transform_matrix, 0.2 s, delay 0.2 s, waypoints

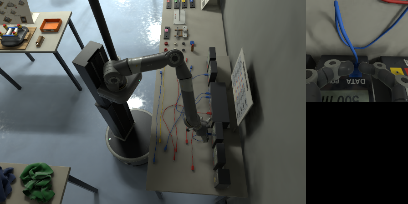R 706 51 53, 40 22 -89, -40 92 5, 7, tips 0 -18 158, 30 126 156, 0 13 161, -30 115 165. Base. Camera 731 -588 1507, -30 42 -86, 89 45 -8
matrix: -0.827 -0.398 0.398 0.706 -0.337 0.916 0.217 0.051 -0.451 0.046 -0.891 0.053; gripper: 0.007; thumb: 0.000 -0.018 0.158; index: 0.030 0.126 0.156; middle: 0.000 0.013 0.161; ring: -0.030 0.115 0.165
base: 0.000 0.000 0.000

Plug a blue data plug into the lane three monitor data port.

matrix: -0.834 -0.391 0.389 0.715 -0.329 0.919 0.218 0.055 -0.443 0.054 -0.895 0.053; gripper: 0.000; thumb: 0.000 -0.009 0.153; index: 0.030 0.125 0.156; middle: 0.000 -0.001 0.153; ring: -0.030 0.119 0.162
base: 0.000 0.000 0.001
